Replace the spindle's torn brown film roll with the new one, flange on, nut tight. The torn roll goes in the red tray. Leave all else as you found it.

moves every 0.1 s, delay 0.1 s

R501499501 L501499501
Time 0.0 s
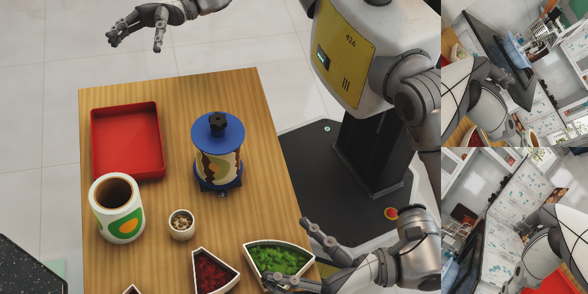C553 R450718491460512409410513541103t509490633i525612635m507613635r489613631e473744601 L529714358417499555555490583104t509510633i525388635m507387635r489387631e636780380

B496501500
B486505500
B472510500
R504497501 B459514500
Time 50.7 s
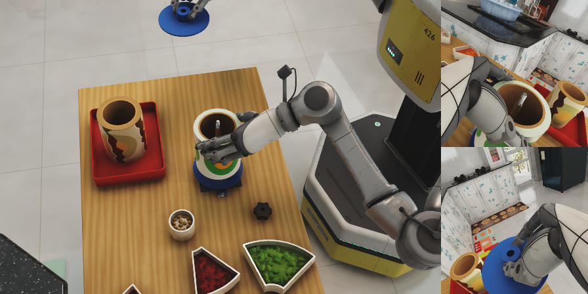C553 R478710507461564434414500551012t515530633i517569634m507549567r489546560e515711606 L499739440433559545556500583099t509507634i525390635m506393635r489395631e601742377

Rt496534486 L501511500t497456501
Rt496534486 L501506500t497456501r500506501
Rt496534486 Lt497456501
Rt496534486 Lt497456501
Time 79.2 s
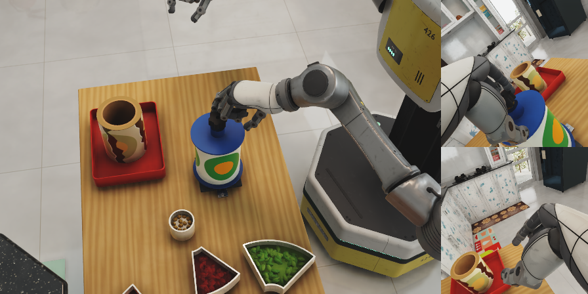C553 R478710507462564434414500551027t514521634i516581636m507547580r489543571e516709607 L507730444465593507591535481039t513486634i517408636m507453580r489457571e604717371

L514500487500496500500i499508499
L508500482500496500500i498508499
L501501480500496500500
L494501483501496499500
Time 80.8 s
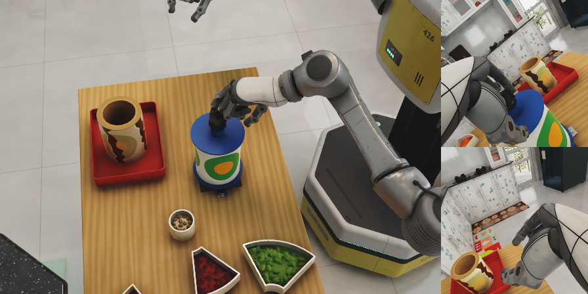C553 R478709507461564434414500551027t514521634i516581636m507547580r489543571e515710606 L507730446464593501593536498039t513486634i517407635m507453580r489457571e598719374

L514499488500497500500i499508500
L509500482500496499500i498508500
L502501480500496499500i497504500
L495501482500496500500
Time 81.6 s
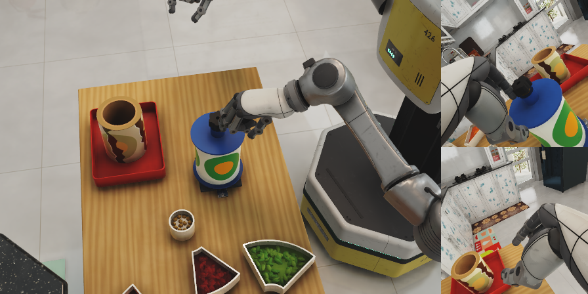C553 R478709506461564434414500551027t514521634i516581636m507547580r489543571e515710606 L507731436464593498593536507033t513485634i515420635m507453580r489457571e603719371

L486499514500497500500i500491500
L492499519499497500500i501495500
L499499520499497500500e483497513
Re499501499 L506498519500497500500i502500500e487497510
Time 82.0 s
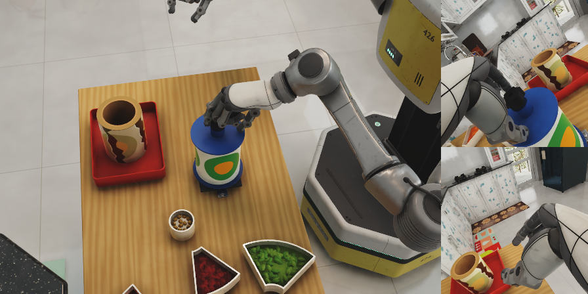C553 R478710506461564434414500551027t514521634i516581636m507547580r489543571e515710606 L502731442465593495593536512038t513485634i514409635m507453580r489457571e595719377

L512499515500497500500i502502500e491497506
L516500510500498500500i502504500
L518498503500498500500i502507500
L519499496500497500500i500509500
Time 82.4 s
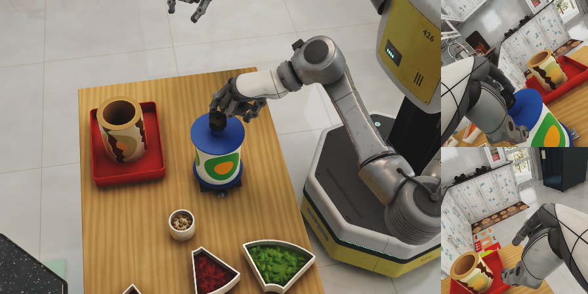C553 R478710507461564434414501551027t514521634i516581636m507547580r489543571e515711606 L507731447465593494592536515040t513486634i517406635m507453580r489457571e591718379

L515499488500496500500i499510500
L509500483500496500500i499508500
L502501481500496500500i498502500
L496501482500496500500i498499500
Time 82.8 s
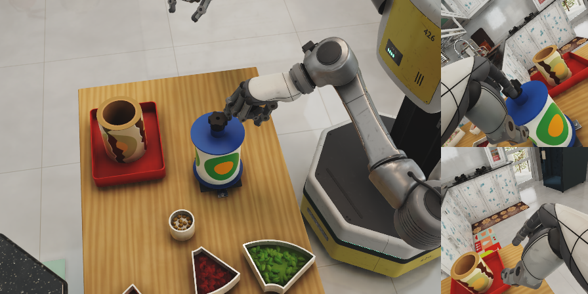C553 R478709507461564434414500551027t514521634i516581636m507547580r489543571e515711606 L512731443464593492591536519034t513486634i519418635m507453580r489457571e595718377

L490500486500496500500i497497500
L485500492500497500500i497494500
L482500499500497500500i498492501
L482500506500497500500i499490501
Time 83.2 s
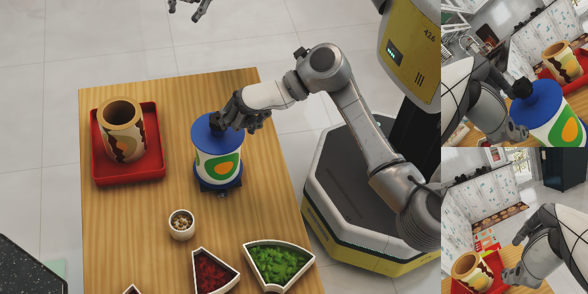C553 R478709506461564434414500551027t514521634i516581636m507547580r489543571e515711606 L507731438465593491590536524032t513485634i515421635m507453580r489457571e595718376

L485500514500497500500i500491501
L491499518500497500500i501495500
L498499519500497500500i502498500e483496514
L505499519500498500500
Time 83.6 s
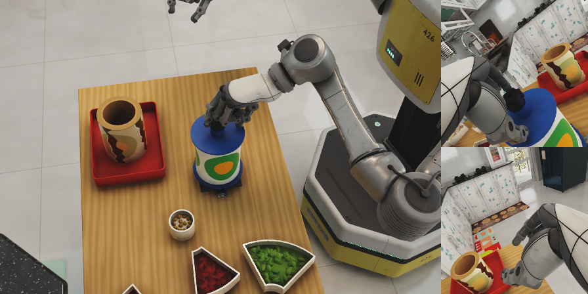C553 R478710507461564434414500551027t514521634i516581636m507547580r489543571e515711606 L502731443466593489589536529038t513485634i514409636m507453580r489457571e588718382

L511499516500498500500i502503500
L516499510500497500500i502505500
L518499503500497500500i501507500
L519499496499497500500i500509499
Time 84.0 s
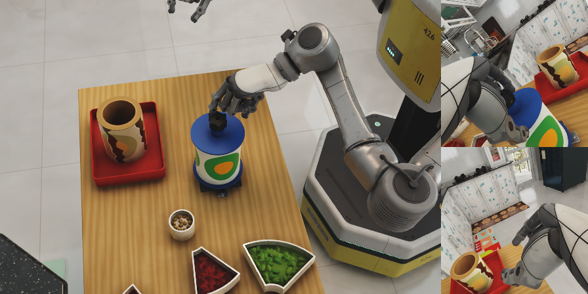C553 R478710507461564434414500551027t514521634i516581636m507547580r489543571e515710606 L506731449466593488588536532040t513486634i518406636m507453580r489457571e584717386

L516499489499496500500i499510499
L510500483500496500500
L503500481501496500500i498502500
L496500482500496500500i497500500
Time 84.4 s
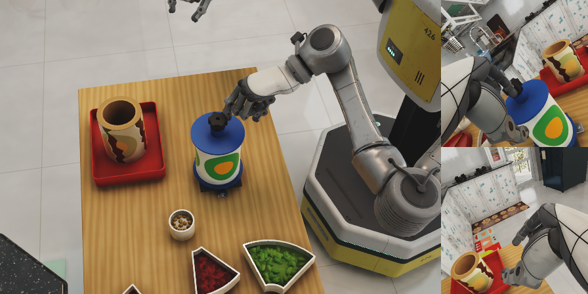C553 R478709507461564434414500550027t514521634i516581636m507547580r489543571e515710606 L512731445467593486586536536034t513486634i519418635m507453580r489457571e586717383

L489500486500496500500i497497501
L485500490500496500500i497493501
L482501497500497500500i499490501e492496506
L482500506500497500500i500490501e486496512
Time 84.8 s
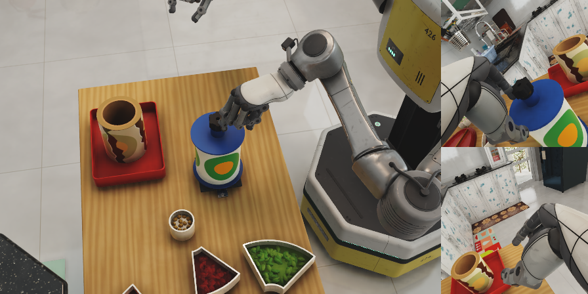C553 R478709506461564434414500551027t514521634i516581636m507547580r489543571e515710606 L507731439467593484584536541033t513485634i515419635m507453580r489457571e587718382

L485499513501497499500i501493500
L490498517501497497500
Re499501498 L497496518503498494500i502499500e485490516
L503495518505498491500i502502500e489479513
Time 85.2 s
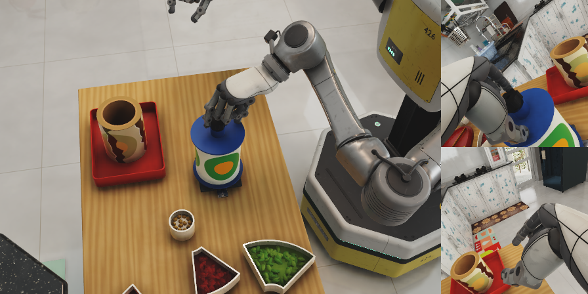C553 R478710507461564434414500551027t514521634i516581636m507547580r489543571e515710606 L501731445472595484583532546039t513485634i515408635m507453580r489457571e581716389

L499494512507498489500i502505500e493472510
L486493500507497487500i502509500e496470508
L483492486508497487500i501509500e500478503
L493494476508497488500i500503500
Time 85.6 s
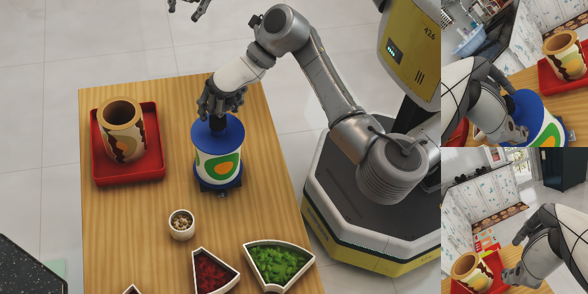C553 R478709507461564434414500551027t514521634i516581636m507547580r489543571e515710606 L498729448489599493585513551037t513486634i517412635m507453580r489457571e577705393

L502495477506498491500
L504497488503499496500i499499500
hold
hold
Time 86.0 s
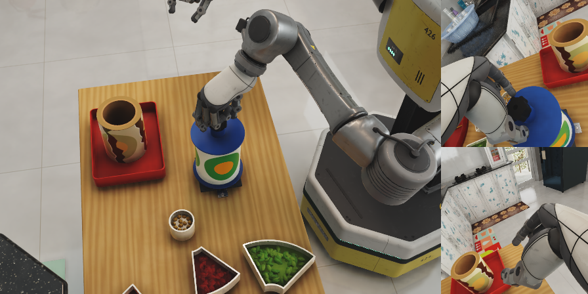C553 R478709506461564434414500551027t514521634i516581636m507547580r489543571e515710606 L498728441500600500584500554036t513485634i516414635m507453580r489457571e579702392

hold
hold
L501499500500486500500i500502500e497482508
L501499500500471500500t500497500i500505500e493463519
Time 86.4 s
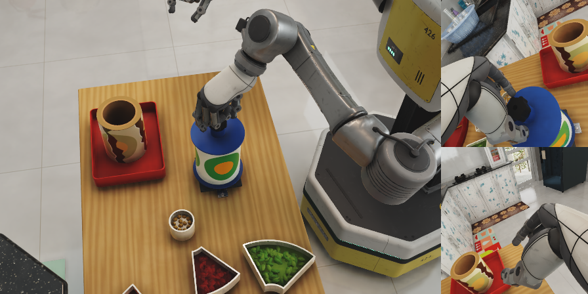C553 R478710507461564434414500551027t514521634i516581636m507547580r489543571e515710606 L498728441500600500583500556036t513485634i516413635m507453580r489457571e579702392

L501498501500466500500t501493500i500509500e492458525
L502498500500468500500t502490500i500510500e492462527
L502498499499480501500t501491500i500511500
Lt501491500i500511500
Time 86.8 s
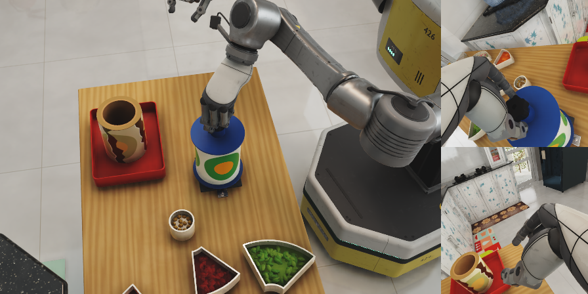C553 R478710507461564434414500551027t514521634i516581636m507547580r489543571e515711606 L498728441500600500549500587024t514478634i516423635m507453580r489457571e576686401

L501499499500499500500t501492500i500507500
Lt501491500i500499500
Lt501488497i502514496m500500499r500500499
Lt502475491i505528489m500500496r500500497
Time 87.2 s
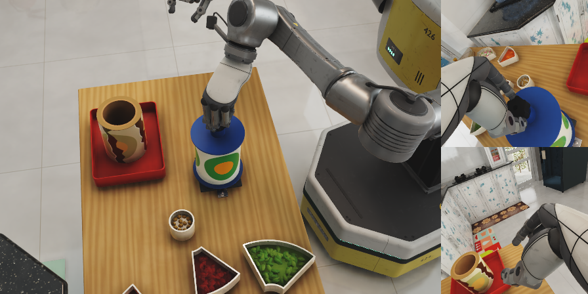C553 R478710507461564434414500551027t514521634i516581636m507547580r489543571e515711606 L498728441500600500546500589016t515472635i516427636m507453580r489457571e576684402

Lt503465485i507540482
L501499499500503500500t502473490i505532487m500500496r500500497e502496499
L501499500500515500500t502473490i504530488m500500497r500500497e512488491
L501499500500529500500t503469488i505532486m500500497r500500497
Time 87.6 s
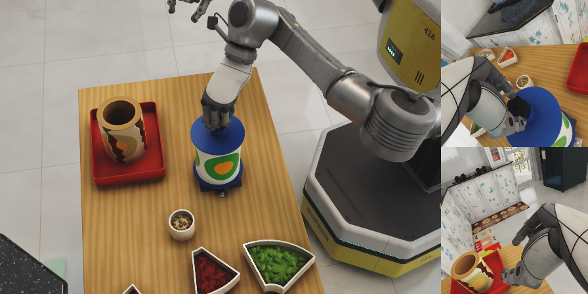C553 R478709506461564434414500550027t514521634i516581636m507547580r489543571e515711606 L498728441500600500550500587014t515471634i518430635m507453576r489457568e576683402

L501499500501535500500t504465486i505536483m500500497r500500497
L501499500501536500500t503469488i504533485m500500497r500499497
L502498500501536500500t504465486i507535484m500500497r500499497
L502499500501536501500t503468488i506533486m500500497r500499497
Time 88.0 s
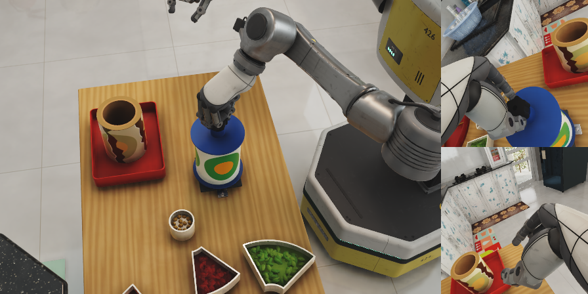C553 R478710507461564434414500550027t514521634i516581636m507547580r489543571e515711606 L498728441500600500586500551014t515471634i517430635m507453572r489456564e584684393

L502499500501536501500t502474491i503528489m500500497r500499497
L502498499500536500500t503471489i506531487m500499497
L502499499500536500500t503467487i507535484r500499499
L502499499501536500500t503466486i507536483m500499499r500498499
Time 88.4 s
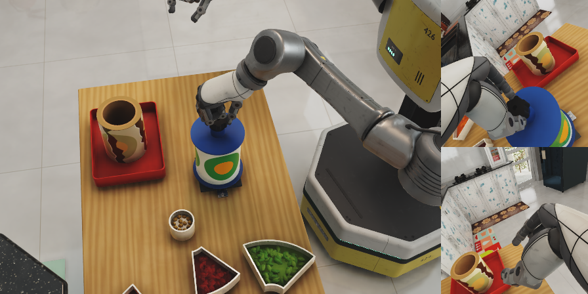C553 R478710507461564434414500551027t514521634i516581636m507547580r489543571e515711606 L498728441500600499600500500014t515471634i516430635m507452568r489455561e591689384

L501498499501536500500t503466486
L501498499501536500500t503466486
L501499499501536500500t503466486
L501498499500534500500t503466486
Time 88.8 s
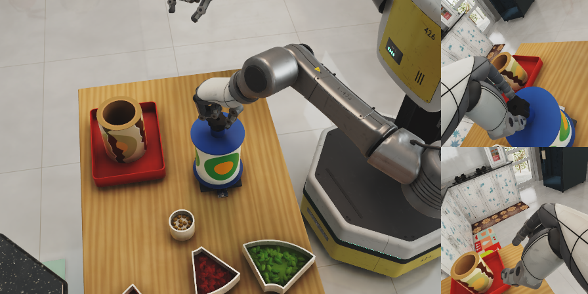C553 R478709507461564434414500551027t514521634i516581636m507547580r489543571e515711606 L498728441500600500587500450014t515470633i516429635m507452568r489453560e593694381

L501498499500523500500t503466486e491505506
R501499500 Lt503467487
Lt503467487
Lt503467487
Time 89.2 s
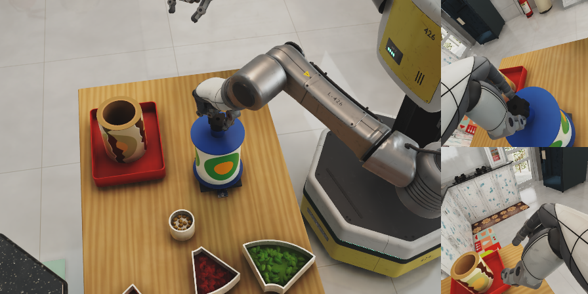C553 R478709507461564434414500551027t514521634i516581636m507547580r489543571e515711606 L498728441499600500572501431014t515470633i516429635m507452568r489453560e591696382

L500498499500504499500t503467487
L500498499500512499500t503467487
L501499499500521500500t503467487
L501499499500525500500t503467487
L500498499499524499500t502467487
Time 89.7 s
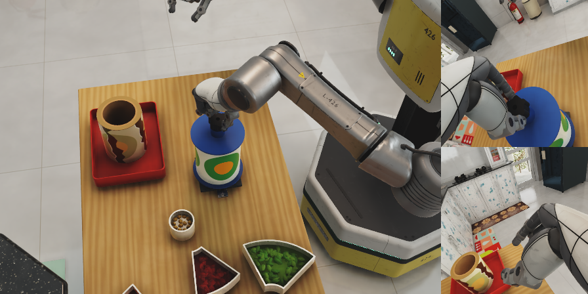C553 R478709507461564434414500551027t514521634i516581636m507547580r489543571e515711606 L498728441499600501562501421014t515470633i516429635m507452568r489453560e589698383

L500498500499517499500t502467487
Lt502467487
Lt502467487
Lt502467487
